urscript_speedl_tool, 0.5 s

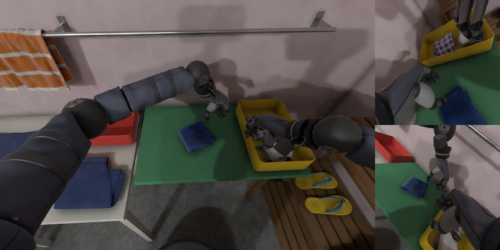R 210 444 309, -13 99 10, -38 -14 91, 33, tips 15 23 124, 21 71 125, 4 71 125, -12 72 122, -28 74 110. L 104 489 450, -12 99 -7, -88 -14 -45, 45, tips 15 -17 125, 21 -77 125, 4 -77 125, -13 -77 121, -27 -80 109. Base. Head 0 50. Camera 1417, 0 76 64, 100 0 0

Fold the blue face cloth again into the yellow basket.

speedl(in_tool([0.000, 0.000, 0.000, 0.00, 0.00, 0.00]), a=5) # right
rq_move(167) # right
set_thumb([0.000, 0.000, 0.000]) # right
set_index([0.000, 0.000, 0.000]) # right
set_middle([0.000, 0.000, 0.000]) # right
set_ring([0.000, 0.000, 0.000]) # right
set_little([0.000, 0.000, 0.000]) # right
speedl(in_tool([0.002, 0.090, 0.028, 0.32, 0.00, 0.02]), a=5) # left
rq_move(132) # left
set_thumb([0.000, 0.002, 0.000]) # left
set_index([0.000, 0.000, 0.000]) # left
set_middle([0.000, 0.000, 0.000]) # left
set_ring([0.000, 0.000, 0.000]) # left
set_little([0.000, 0.000, 0.000]) # left
set_base([0.000, 0.000, 0.000])
set_head([0.00, 0.00])
